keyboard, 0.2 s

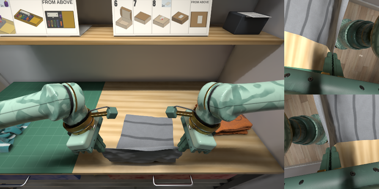R 131 394 172, -20 98 -6, 1 7 100, 2. L -134 396 170, 19 98 -8, 0 -8 -100, 2. Base. Head 0 43. Camera 1368, 0 68 73, 100 0 0

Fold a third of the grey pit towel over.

R> f33 s22 k4 L> f32 s23 k4 l1
